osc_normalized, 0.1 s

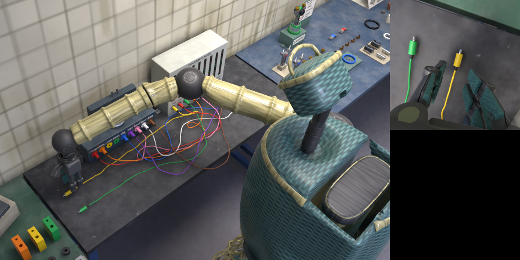R 700 442 877, -1 2 -100, 100 -3 -1, 42. Base. Camera -266 881 2312, 44 -51 -74, -70 -71 7

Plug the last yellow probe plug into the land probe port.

[0.000, 0.000, 0.000, 0.000, 0.000, 0.000, 0.24, 0.000, 0.000, 0.000]
